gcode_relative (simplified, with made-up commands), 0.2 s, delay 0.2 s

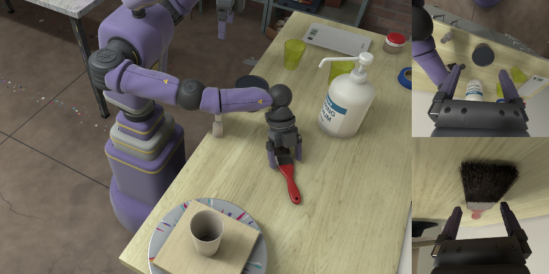R 577 -123 23, 36 -35 -86, 70 72 -1, 68. L 324 25 276, 0 0 -100, -15 99 0, 68. Camera 626 -724 801, -27 57 -77, 90 43 0

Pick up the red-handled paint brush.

T1 G91 G1 X-0.2 Y-0.1 Z-0.3
T2 G91 G1 X-0.1 Y0.3 Z0.0
